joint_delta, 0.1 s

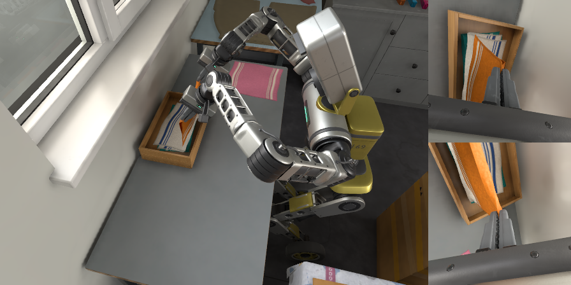R joints 121 37 -94 103 -94 90 -17, 502 -147 218, 54 -8 -84, 83 -11 55, 2. L joints 127 25 -105 93 -85 73 -30, 531 63 220, 55 -7 -83, 82 -12 56, 2. Torso joints 239. Base. Camera 367 723 931, 6 -62 -78, -100 -10 0

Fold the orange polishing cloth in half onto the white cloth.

R481486486470446467489499 L478491490469456462493498 B500500500
